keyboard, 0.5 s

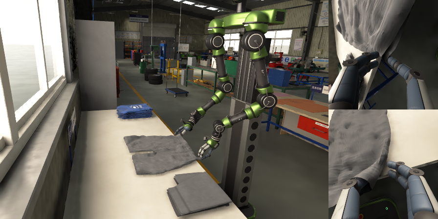R 127 715 1680, -74 67 -7, -10 0 100, 19, tips 0 -19 146, 12 17 147, -12 17 147. L 280 723 1342, -64 70 -31, 57 70 43, 20, tips 0 19 146, 12 -17 147, -12 -18 146. Base. Camera 746, 1 28 96, 100 -3 0

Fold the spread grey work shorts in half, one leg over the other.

R> d2 s2 z9 thumb 0 -4 0 index 0 4 0 middle 0 4 0 L> z16 thumb 0 7 0 index 0 -7 0 middle 0 -6 0
